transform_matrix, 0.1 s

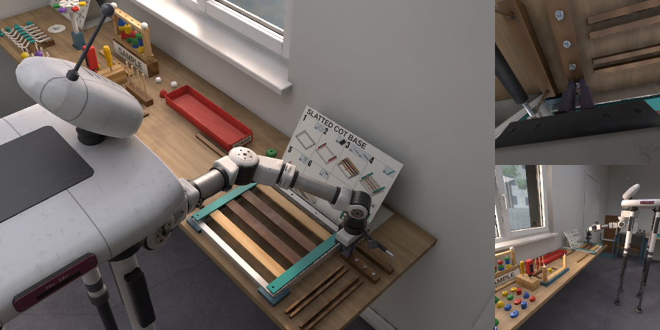R 800 -224 34, 1 -1 -100, -100 0 -1, 10. Base. Camera -87 -725 1310, 49 55 -68, 75 -66 0
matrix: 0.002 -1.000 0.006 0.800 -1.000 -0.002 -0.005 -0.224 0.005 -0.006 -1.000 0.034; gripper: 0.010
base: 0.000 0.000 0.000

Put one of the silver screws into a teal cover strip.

matrix: 0.001 -1.000 0.006 0.802 -1.000 -0.001 -0.007 -0.221 0.007 -0.006 -1.000 0.058; gripper: 0.000
